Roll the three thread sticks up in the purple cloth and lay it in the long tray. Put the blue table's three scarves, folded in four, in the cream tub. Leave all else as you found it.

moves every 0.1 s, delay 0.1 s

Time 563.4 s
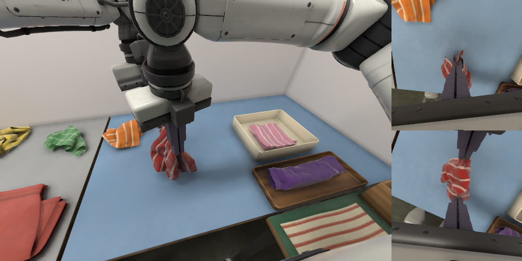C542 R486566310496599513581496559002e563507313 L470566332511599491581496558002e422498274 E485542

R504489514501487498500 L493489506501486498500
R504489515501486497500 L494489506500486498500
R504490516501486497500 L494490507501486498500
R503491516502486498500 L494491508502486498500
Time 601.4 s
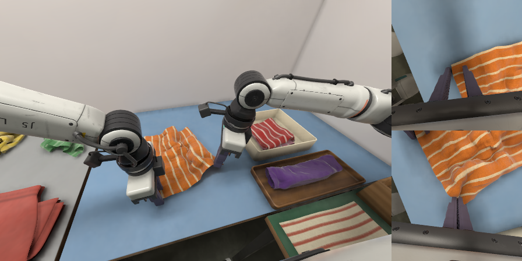C542 R514599320485599503518500598002e598539307 L469608298506600503477499597027e409499269 E485542

L500500500500500500497
hold
L500500500500500500497
hold
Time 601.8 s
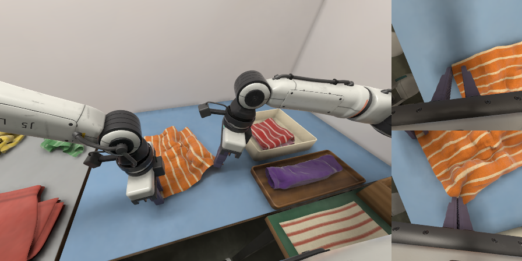C542 R514599320485599503518500598002e598539307 L469608297506600503477499597021e409499269 E485542

L500500500500500500497
L500501500
L500501500500500500497
L500501500
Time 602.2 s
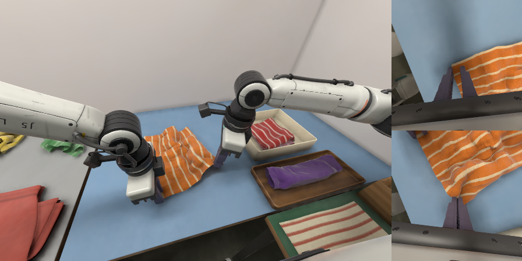C542 R514599320485599503518500598002e598539307 L469608297506600503477499597015e409499269 E485542

L500502500500500500497
hold
L500502500500500500497
hold
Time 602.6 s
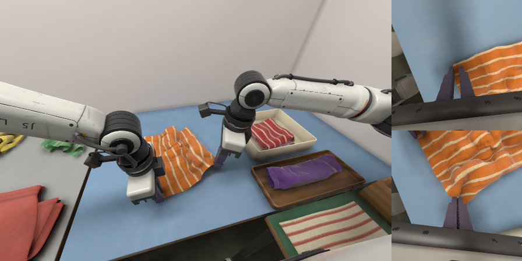C542 R514599320485599503518500598002e598539307 L469608297506600503477499597012e409499269 E485542

L500502500500500500497
hold
L500501500500500500497
hold
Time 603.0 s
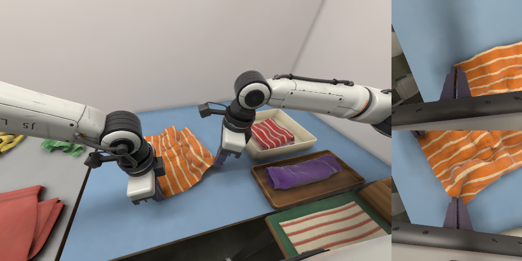C542 R514599320485599503518500598002e598539307 L469608297506600503477499597000e409499269 E485542

L500502500
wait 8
L500501500
hold
hold
L500502500
hold
hold
L499498500499501501500
L499494501
L500492501499501501500
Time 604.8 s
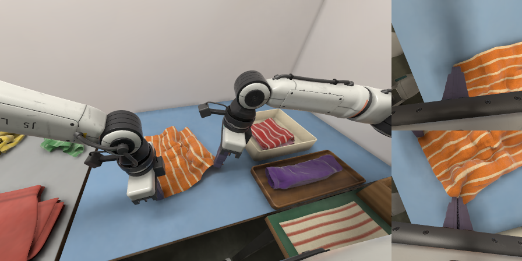C542 R514599320485599503518500598002e598539307 L469608297505600502477499597000e409498269 E485542

L500492501499502502500
L500495501
hold
L500500500
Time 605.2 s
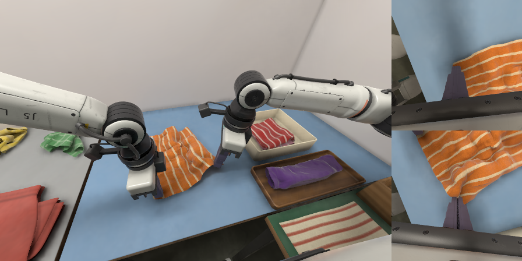C542 R514599320485599503518500598002e598539307 L469605298504600501479500598000e409498269 E485542

hold
L500500500500500500538
L499500503
L498500505
L498501506500499500500
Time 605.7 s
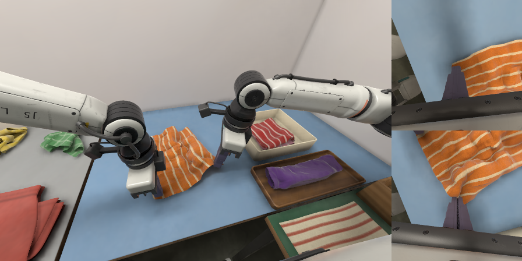C542 R514599320485599503518500598002e598539307 L469605299504600501479500598010e409498269 E485542

L499500506
L499500506
L498500506
hold
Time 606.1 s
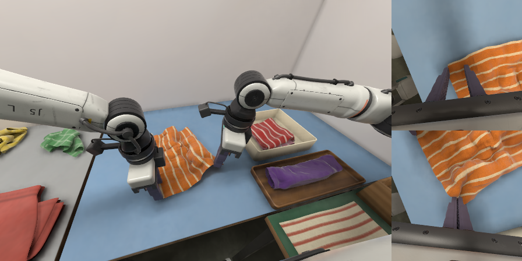C542 R514599320485599503518500598002e598539307 L468605302504600501479500598038e409499270 E485542

hold
hold
L500503500
L500506500
L500507500
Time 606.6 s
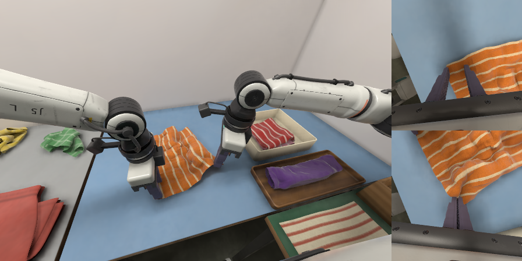C542 R514599320485599503518500598002e598539307 L468605302504600501479500598038e409499270 E485542

L500506500
hold
L500501500
hold
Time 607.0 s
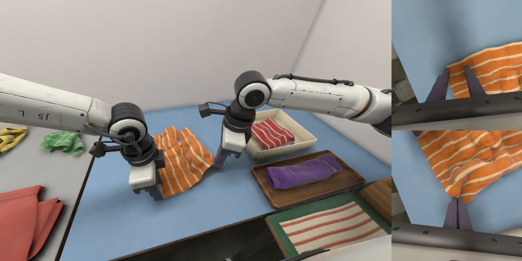C542 R514599320485599503518500598002e598539307 L468608302504600501478500598038e410500271 E485542

hold
L500501500
L500502500
L500503500
L500503500
hold
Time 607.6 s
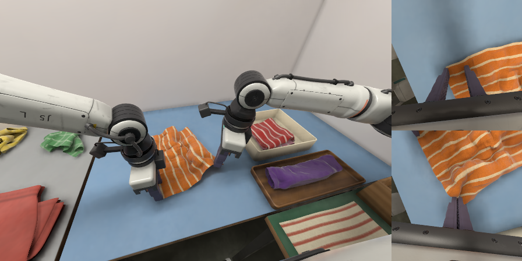C542 R514599320485599503518500598002e598539307 L468608302503600501478500598038e410501271 E485542

hold
L500503500500500500497
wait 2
L500503500500500500497
hold
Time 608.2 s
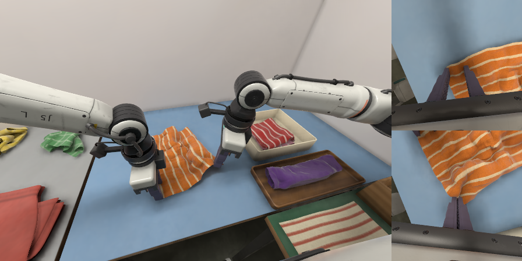C542 R514599320485599503518500598002e598539307 L468608302503600501478500598033e410500271 E485542

L500502499500500500497
hold
L500503500500500500497
hold
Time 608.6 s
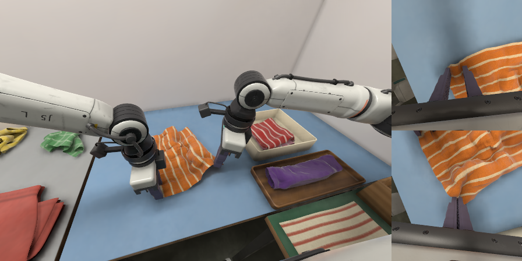C542 R514599320485599503518500598002e598539307 L468608302503600501478500598030e410500271 E485542

L499502500500500500497
hold
L500503500500500500497
hold
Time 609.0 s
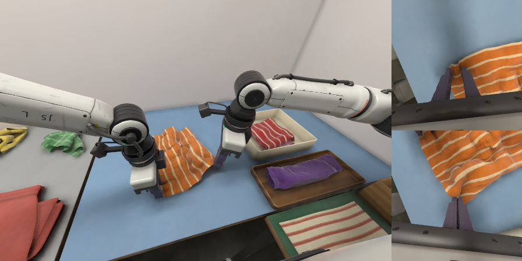C542 R514599320485599503518500598002e598539307 L468608302503600501478500598021e410500271 E485542

L500503499500500500497
hold
L499503500500500499497
hold
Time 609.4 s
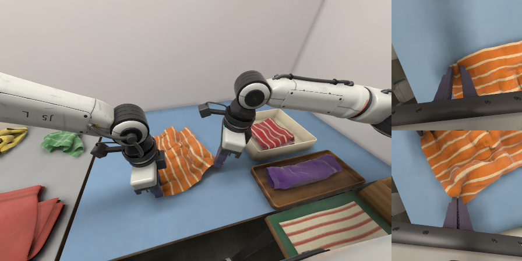C542 R514599320485599503518500598002e598539307 L468608302503600501478499598016e410500271 E485542

L499502500500500500497
L500503499
L500503499500500500497
hold
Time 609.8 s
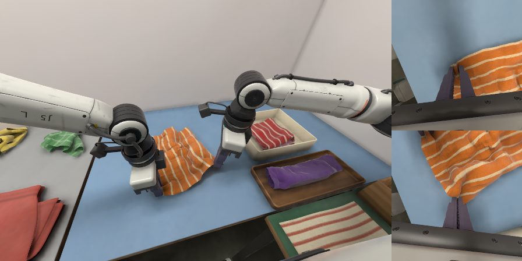C542 R514599320485599503518500598002e598539307 L468608302503600501478499598013e410500271 E485542

L499503500500500500497
hold
L499503500500500500497
hold
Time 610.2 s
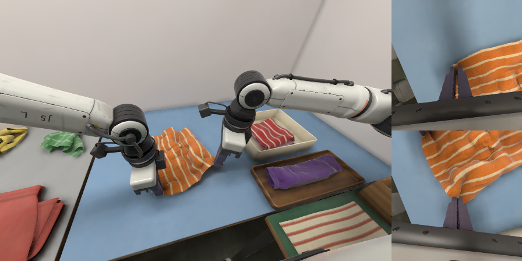C542 R514599320485599503518500598002e598539307 L468608302503600501478499598002e410500271 E485542

hold
hold
L499502500
hold
L500503500
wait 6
L499502500
hold
hold
R500496500500498500500 L497497500500501499500
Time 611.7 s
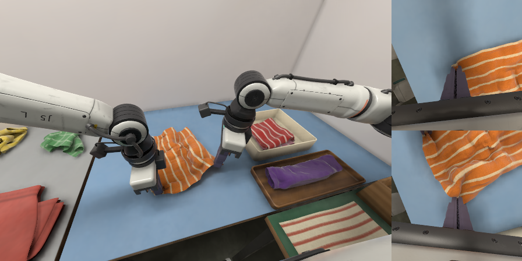C542 R514599320485599503518500598002e598539307 L468608302503600501478499598002e410500271 E485542

R500491501501495499500 L494491501501502499500
R500486501502493498500 L491483502503503498500
R499482501502491498500 L488476503504503498500
R499476502503489498500 L485471504505503498500
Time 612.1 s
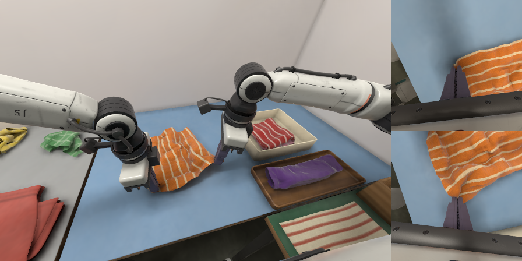C542 R514593321487599504507497600002e597536308 L464601303506600505482496598002e404497266 E485542

R499472502504488498500 L484466504506504498500
R497468502505490499500 L485463504506503499500
R495465502506492500500 L486461505506502501500
R495464502508493500500 L486460505506501502500
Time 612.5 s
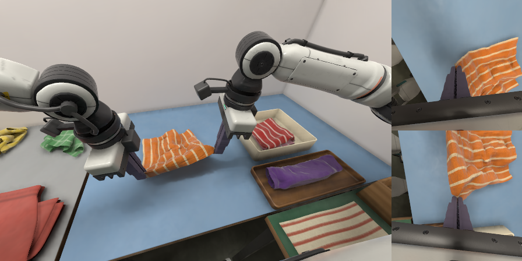C542 R513578322487599509491490599002e594530309 L457585305507599514487487598002e395492254 E485542

R495463501508494500500e495479500 L486460504506501502500
R495462501507494501500 L486460504506501503500
R495462500507495501500 L488460503506501503500
R497461499506496501500 L490460501506500502500
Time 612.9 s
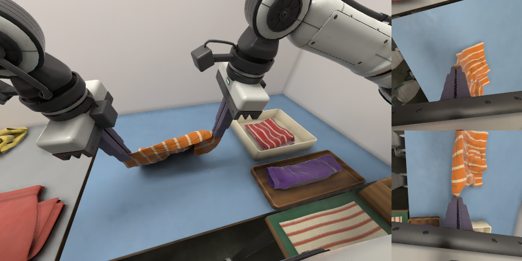C542 R510564322485597518483479596002e592523309 L452569306505597523488478597002e392488246 E485542

R498459498505497500500 L492459498505500502500
R499458497505498500500e495473494 L494458496504500502500e501488480
R500459497505499500500e498468489 L495459496504499502500
R501463497504500500500e499472489 L496463496504499502500
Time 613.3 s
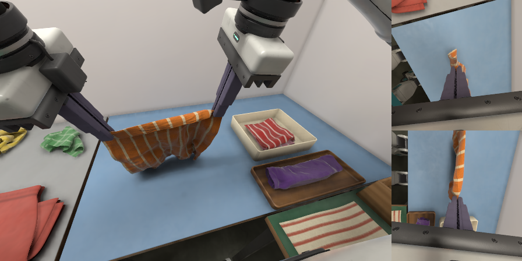C542 R509543320482595526479470593002e589510307 L450547305503595532489469594002e391482234 E485542

R501468498504500500500e500475488 L496469496503500501500
R501476499503500500500e500481490 L496476498502499501500
R501483499502500500500 L496484498
R502492501 L497493499
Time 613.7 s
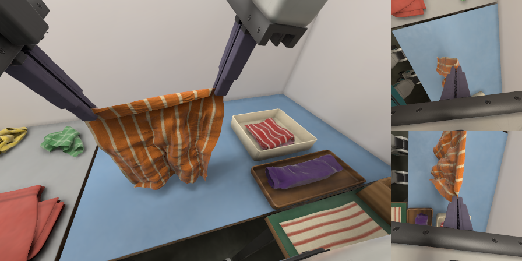C542 R508532319481594530478466592002e589502303 L449536304503593535489465593002e391481230 E485542

R503498502
hold
hold
hold
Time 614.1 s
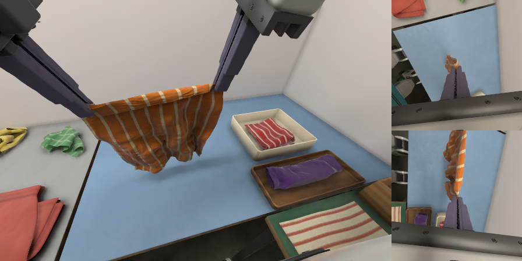C542 R508531319481593530478466591002e588501303 L449535304503594535489465593002e391480230 E485542

hold
hold
hold
hold
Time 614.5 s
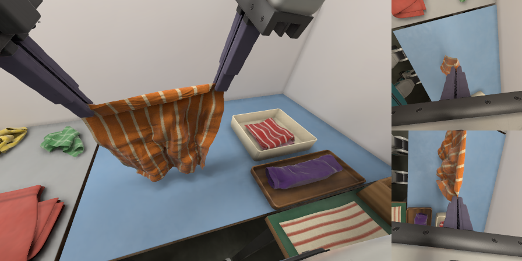C542 R508531319481593530478466591002e588501303 L449535304503594535489465593002e391480230 E485542

hold
hold
hold
hold
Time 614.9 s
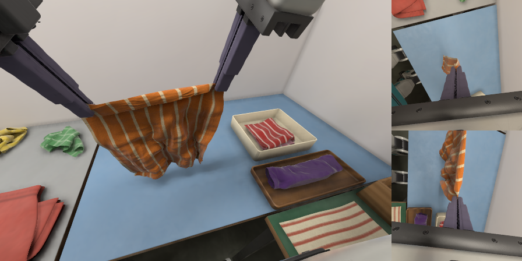C542 R508531319481593530478466591002e588501303 L449535304503594535489465593002e391480230 E485542

hold
hold
hold
hold
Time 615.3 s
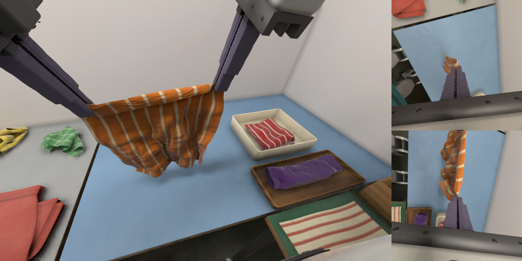C542 R508531319481593530478466591002e588501303 L449535304503594535489465593002e391480230 E485542

hold
hold
hold
hold
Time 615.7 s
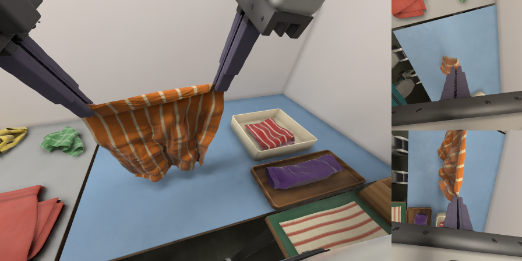C542 R508531319481593530478466591002e588501303 L449535304503594535489465593002e391480230 E485542

hold
hold
hold
hold
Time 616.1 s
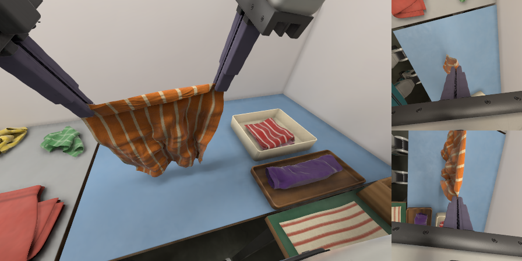C542 R508531319481593530478466591002e588501303 L449535304503594535489465593002e391480230 E485542

hold
hold
hold
hold
